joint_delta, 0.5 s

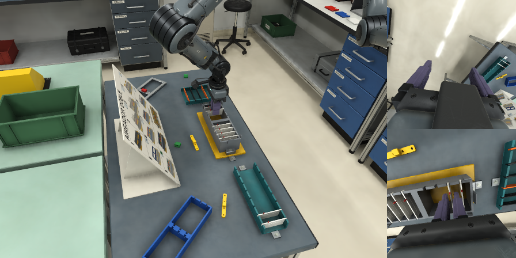R joints 1 61 -116 113 35 -49 5, -77 -283 914, 0 0 -100, -95 32 0, 14. L joints 25 -10 -42 87 22 -114 21, 461 -53 1154, 0 0 -100, 0 -100 0, 94. Torso joints 697. Base. Camera 625 -867 1631, -61 42 -67, 55 83 1

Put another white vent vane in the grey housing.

R500526494544526491466501 B500500500
